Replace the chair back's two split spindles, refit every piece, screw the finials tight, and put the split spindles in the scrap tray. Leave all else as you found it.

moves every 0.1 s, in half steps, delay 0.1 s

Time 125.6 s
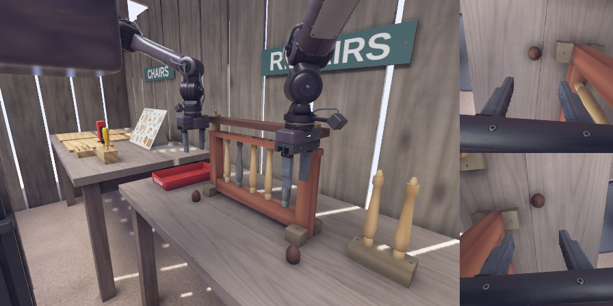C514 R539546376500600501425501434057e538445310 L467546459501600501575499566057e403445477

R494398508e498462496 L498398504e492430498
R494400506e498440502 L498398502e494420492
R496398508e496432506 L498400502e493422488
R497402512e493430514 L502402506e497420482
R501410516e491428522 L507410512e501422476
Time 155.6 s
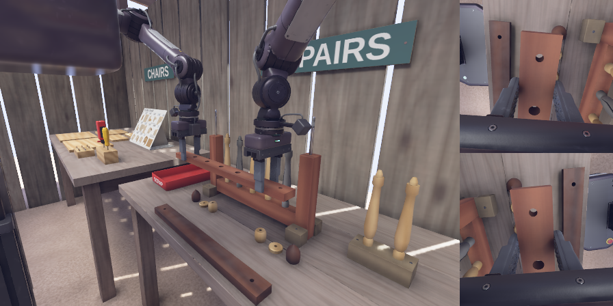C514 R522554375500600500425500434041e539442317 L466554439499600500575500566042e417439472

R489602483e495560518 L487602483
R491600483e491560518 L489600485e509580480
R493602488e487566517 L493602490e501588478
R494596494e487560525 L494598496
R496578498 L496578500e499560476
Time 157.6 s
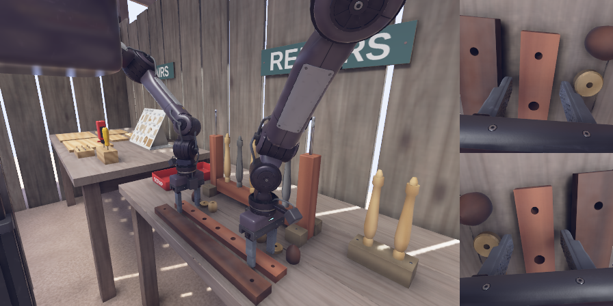C514 R520594370500600500425500434060e535468324 L463595435500600500576500566061e419473463

R514408497e514446465 L504422500500496498500e493454524
R526402497e510442465 L510418501498490494500e487452525
R536402498500500500500e506444462 L516428501495474484500
R542404496 L520442503494456472500
R542406498 L524444503494448466500
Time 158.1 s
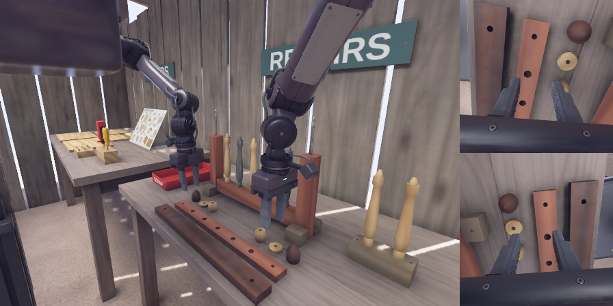C514 R527569370500600501425500434040e538454313 L467574435509600499565494576041e413462471

R542406498 L528438504494446466500
R546406497 L532434506492446465500
R550408497 L532432508492448465500e447492511
R556416499 L530430508494448466500e457494508
R568426502 L532430508494448466500e466500504
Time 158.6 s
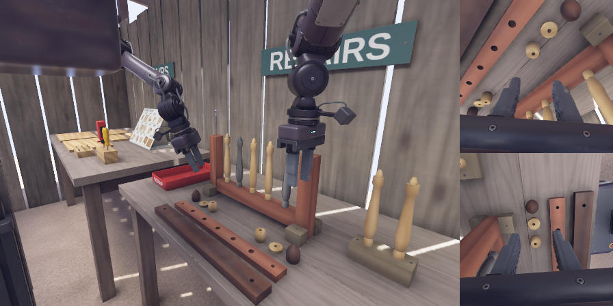C514 R541543370500600501425500434040e537443303 L475557437540591506516486598041e395460476

R582444505 L529436510494448466500e472506502
R592462509 L527440512494448466500e482510499
R597480512 L525450511494448466500e490516497
R599492514 L527458514494454468500e500516496
R599500514 L537462518500470472500e514504499
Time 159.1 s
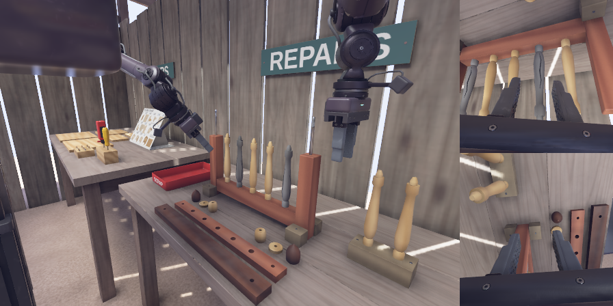C514 R565532372499600500425500434040e538439306 L484541440560576527463496593041e388462476

R594502511 L551462523505486476500e526490501
R576504508 L560470530509496478500
R552508505 L560484530511500481500
R528514504 L545492523509500484500
R510518501 L525494513505500488500
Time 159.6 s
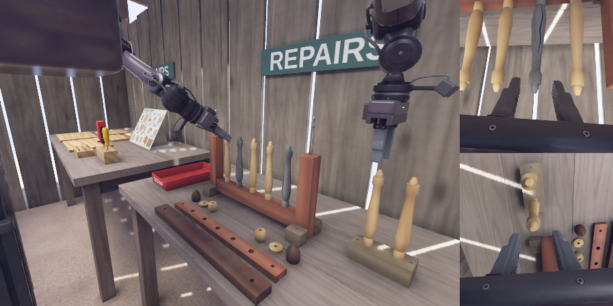C514 R586534375499600500425500434040e540439321 L499534447571560537453500589041e396460476

R500512498 L510496507502502494500
hold
hold
R496498500
hold
hold
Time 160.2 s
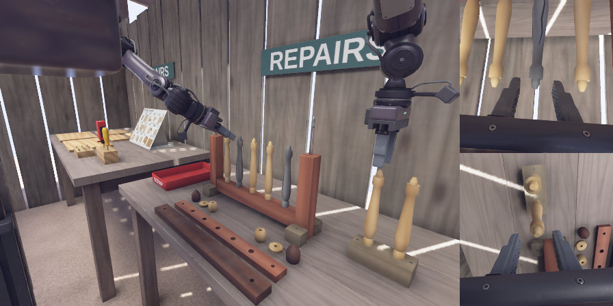C514 R587536375500600500425500434040e540441323 L501533448573557538454500589041e399458476

R496498500
R494498500
hold
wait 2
R496506500 L504504502
R496516500 L512510507
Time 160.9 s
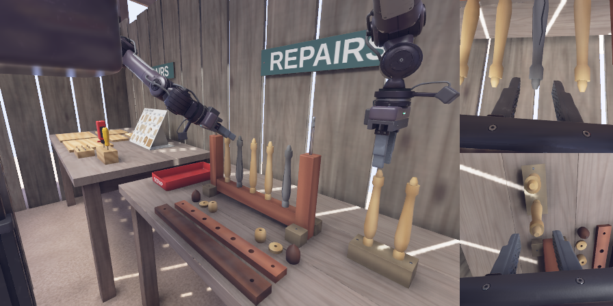C514 R587536375500600500425500434040e540441323 L501533448573557538454500589041e399458476

R496532500 L521518513e522506493
R496542500 L529524518
R496538500 L527522516
R496528502 L519518511
R494518500 L512510507
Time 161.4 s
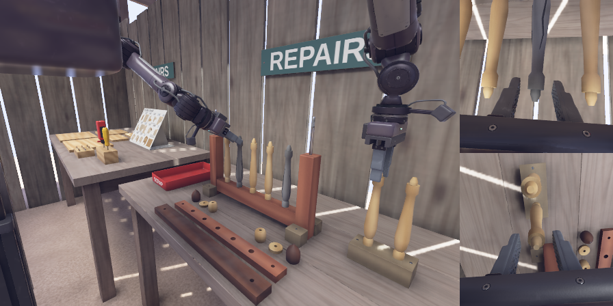C514 R587545375499600500425500434040e540445325 L508539452573557538454500589041e404460474

R496512498500500498460 L508506504500500500460
R496506498
L500500502
L498500500
R498498500
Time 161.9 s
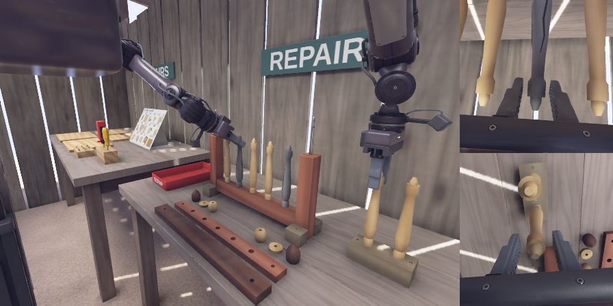C514 R587549375500600500425500434040e540447326 L511541453573557538454500589026e405462474

hold
hold
hold
hold
R496484500 L498492500
R496468500 L498480500
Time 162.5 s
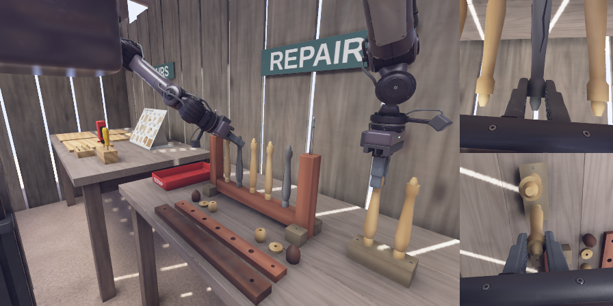C514 R587549375500600500425500434021e540447326 L511541453573557538454500589021e405462473

R496444500e500468498 L496462500
R494424500e500462496 L496448500e486488507
R486424499 L496438500e486484507
R474440497 L494436500e484486507
R454460497 L488450497498500502500
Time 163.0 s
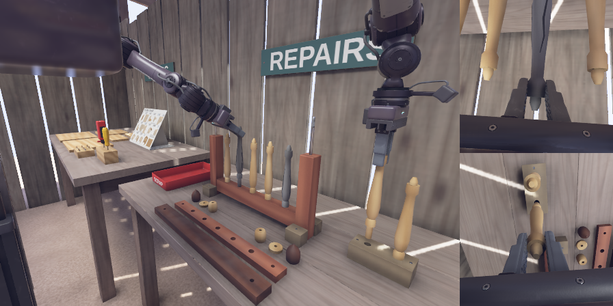C514 R586534375500600500425501434021e540439321 L511530453573557538454500589021e402459475

R432478496 L480468493496498508500
R410490495 L467486484491498516500
R398494496 L451498481489500523500
R392494502 L435510480484500529500e498518494
R393494510 L423518484486500531500e500508496
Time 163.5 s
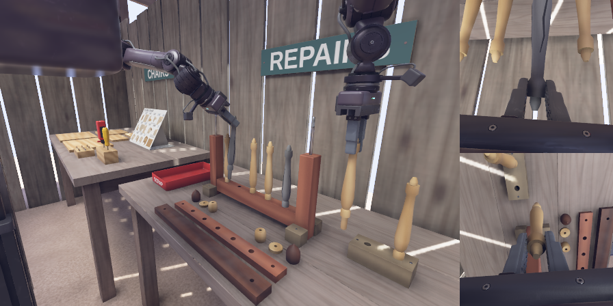C514 R567529374501600500425501434021e538437309 L504523450566567534454500589021e397462476

R398496526e501488512 L420526495500512528500
R402498540e506478538 L421534509517530523500
R409498557 L423536520533552522500
R418496569 L427536524543566524500e423468508
R424498574 L428538526547572527500e428468502
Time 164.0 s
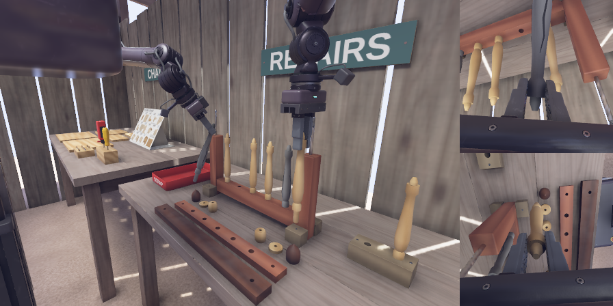C514 R540528382501600500425501434021e538435313 L483530450553580528476482595021e386460477

R430500576e501486594 L433538524549572525500e430472498
R432500576e494486596 L435542522549572525500
R434496576e489492594 L437544522547570525500
R432498574e485502589 L439548523547568527500
R432498576e479506589 L443552523549566527500
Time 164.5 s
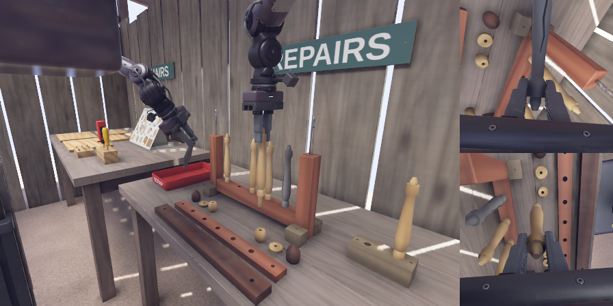C514 R521528404500600500425500434021e538432337 L465542457553580528544446571021e367453476

R432498576e469496594 L447558523549564527500e473510490
R432498576e458486596 L451562523548564529500e475524489
R436498576e453490589 L453564521546564531500e483528489
R444500575e451504581 L455566521546562531500e489532489
R468498572 L457566522546562531500e500530492
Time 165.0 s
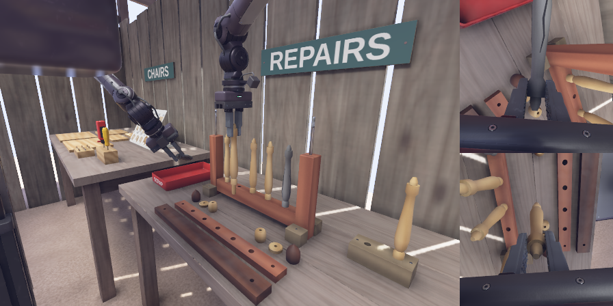C514 R502528425500600500425500434021e528430363 L451559464550580532584446504021e359457473

R494500570 L461566518544562533500e508530494
R528502570 L469570514544564535500e514536495
R550502569 L477572511542564532500e522540495
R551502557 L486564505535556526500e524542493
R540506542 L492554500525542519500e524534495
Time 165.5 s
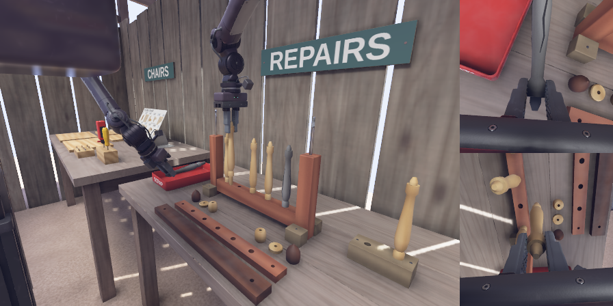C514 R503529446500600500425500434021e517432378 L441578469546581537577485438021e361466471

R525512521 L496538498515524511500e522526497
R512516507 L498522498
R504512498 L498510496
L500500496500500500500
hold
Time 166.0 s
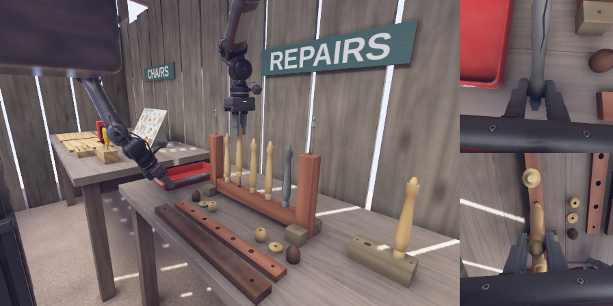C514 R509532453500600500425500434021e512436382 L440588469546580538563500423021e365472470

hold
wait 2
R500498494
R502498492 L500498496
hold
hold
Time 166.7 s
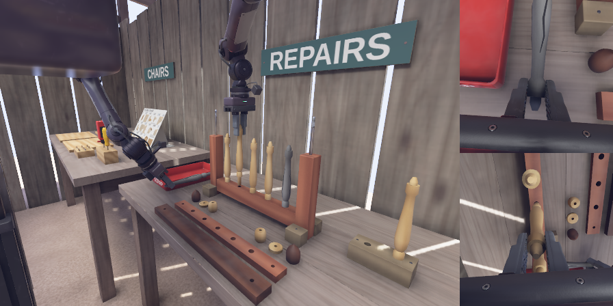C514 R509532452500600500425500434021e513436382 L440588469546580537563500423021e365472470

hold
hold
R500502496 L500502498
R500506498 L500504498
R500508498 L502506496
R498508496 L502506496
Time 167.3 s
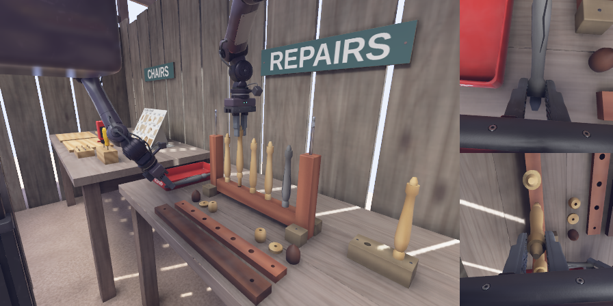C514 R509533453500600500425500434021e512436382 L440589469546580537563500423021e366473470

R498510496 L500508498
R500510496 L498508498
R500510496 L498508498
R500510496 L500508498
R500508496 L500508498
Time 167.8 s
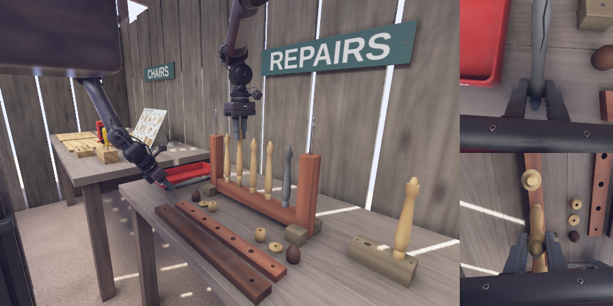C514 R509537453500600500425500434021e512438383 L440592469546580537563500423021e367474470

R500508496 L500508496
R500510496 L500508496
R500510496 L500506498
R500510496 L500506498
R498510496 L500508498
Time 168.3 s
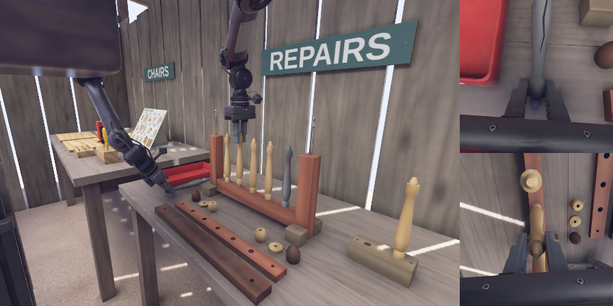C514 R509540453500600500425500434021e512440383 L440594469546580537563500423021e369476469

R498508496 L500508498
R500508496 L500508498
R500508496500500500519 L500506496500500500510
L500502496
R500500496 L500500498
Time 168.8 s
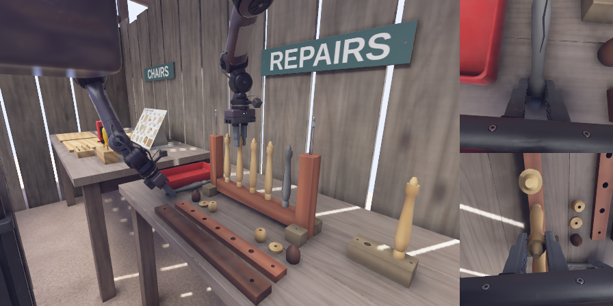C514 R509542453500600500425500434021e511442384 L441597469546581537563500422021e370478468

hold
R498500496
hold
hold
hold
